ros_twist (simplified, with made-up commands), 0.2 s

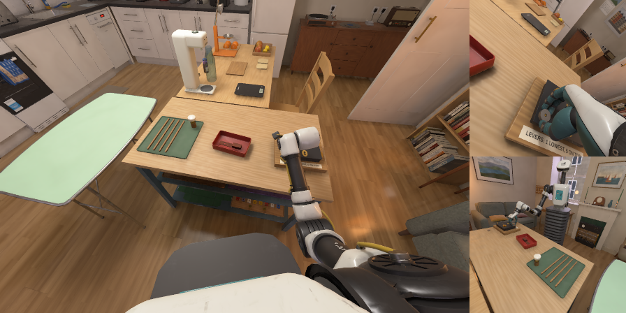R 530 -346 837, 0 0 -100, 93 -37 1, 18, tips 15 30 124, 24 64 124, 6 62 124, -10 43 56, -22 42 51. Base. Head -9 50. Camera 89 -16 1424, 60 -9 -80, -15 -99 0

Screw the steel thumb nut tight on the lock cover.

twist: {linear: {x: -0.003, y: 0.001, z: 0.001}, angular: {x: 0.00, y: -0.01, z: -0.99}}
gripper: {position: 0.003}
thumb: {thumb_x: 0.000, thumb_y: 0.000, thumb_z: 0.000}
index: {index_x: 0.000, index_y: 0.000, index_z: 0.000}
middle: {middle_x: 0.000, middle_y: 0.000, middle_z: 0.000}
ring: {ring_x: 0.000, ring_y: 0.000, ring_z: 0.000}
little: {little_x: 0.000, little_y: 0.000, little_z: 0.000}
cmd_vel: {linear: {x: 0.000, y: 0.000}, angular: {z: 0.00}}
head: {pan: 0.00, tilt: 0.00}
